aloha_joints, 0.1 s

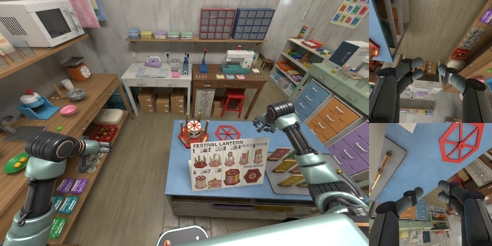R joints 14 44 98 26 -90 -31, 546 -520 257, 36 -30 -88, 80 58 13, 26, tips 0 -22 145, 12 21 147, -12 21 147. L joints 8 31 133 30 -105 -69, 483 304 316, 50 0 -87, 0 100 0, 26, tips 0 22 145, 12 -21 147, -12 -20 146. Torso joints 842. Base. Camera 132 -13 804, 68 -10 -73, -15 -99 0
[0.135, 0.542, 2.316, 0.518, -1.836, -1.197, 0.21, 0.000, 0.022, 0.145, 0.012, -0.021, 0.147, -0.012, -0.020, 0.146, 0.250, 0.772, 1.718, 0.461, -1.570, -0.547, 0.20, 0.000, -0.022, 0.145, 0.012, 0.021, 0.147, -0.012, 0.021, 0.147, 0.842, 0.000, 0.000, 0.000]

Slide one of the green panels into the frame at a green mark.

[0.135, 0.540, 2.316, 0.515, -1.838, -1.199, 0.21, 0.000, 0.022, 0.145, 0.012, -0.022, 0.146, -0.012, -0.021, 0.146, 0.193, 0.902, 1.660, 0.551, -1.520, -0.391, 0.20, 0.000, -0.022, 0.145, 0.012, 0.021, 0.146, -0.012, 0.021, 0.147, 0.842, 0.000, 0.000, 0.000]
